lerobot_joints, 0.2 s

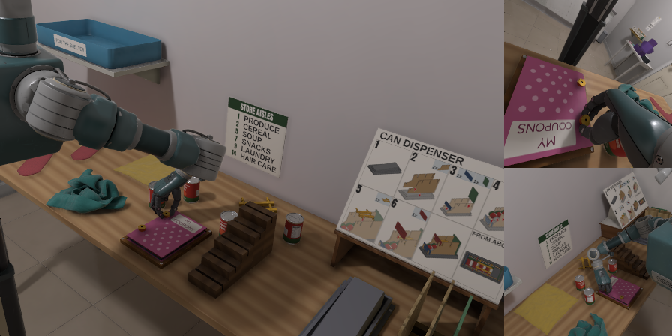R joints 63 15 -98 66 107 -79 -114, 426 19 43, -1 -1 -100, -95 32 0, 16, tips 16 33 124, 24 64 126, 6 63 126, -10 40 64, -22 39 58. Torso joints 828. Base. Camera -227 -974 861, 63 62 -47, 73 -68 10
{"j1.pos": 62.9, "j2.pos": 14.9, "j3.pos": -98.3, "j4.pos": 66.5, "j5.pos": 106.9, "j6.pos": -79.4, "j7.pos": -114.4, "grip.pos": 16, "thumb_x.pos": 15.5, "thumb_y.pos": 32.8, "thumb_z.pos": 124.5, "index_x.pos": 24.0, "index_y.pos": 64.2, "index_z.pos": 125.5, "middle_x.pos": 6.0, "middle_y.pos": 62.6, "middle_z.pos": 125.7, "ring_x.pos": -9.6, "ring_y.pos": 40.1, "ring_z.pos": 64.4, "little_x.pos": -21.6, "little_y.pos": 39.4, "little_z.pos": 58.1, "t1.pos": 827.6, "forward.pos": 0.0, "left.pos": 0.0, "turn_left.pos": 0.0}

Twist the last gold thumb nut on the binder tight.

{"j1.pos": 62.3, "j2.pos": 16.4, "j3.pos": -97.4, "j4.pos": 67.7, "j5.pos": 107.1, "j6.pos": -77.3, "j7.pos": -111.2, "grip.pos": 1, "thumb_x.pos": 18.5, "thumb_y.pos": 59.9, "thumb_z.pos": 112.9, "index_x.pos": 21.5, "index_y.pos": 48.1, "index_z.pos": 120.4, "middle_x.pos": 5.3, "middle_y.pos": 47.3, "middle_z.pos": 118.8, "ring_x.pos": -9.6, "ring_y.pos": 40.0, "ring_z.pos": 61.5, "little_x.pos": -21.0, "little_y.pos": 39.4, "little_z.pos": 56.6, "t1.pos": 827.6, "forward.pos": 0.0, "left.pos": 0.0, "turn_left.pos": 0.0}
